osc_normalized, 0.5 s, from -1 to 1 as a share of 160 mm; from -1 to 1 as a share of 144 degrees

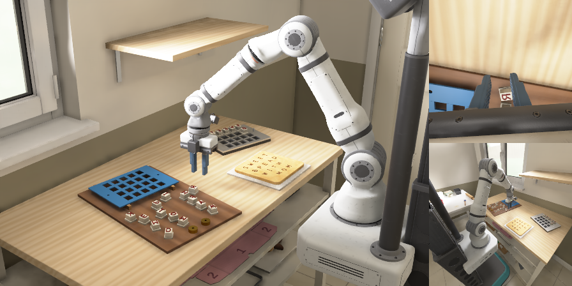R 548 122 68, 0 0 -100, -99 -10 0, 29. Base. Camera -370 1370 834, 52 -76 -40, -82 -57 0

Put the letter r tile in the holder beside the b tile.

[-0.060, 0.267, -0.077, 0.000, -0.002, 0.017, 0.48, 0.000, 0.000, 0.000]
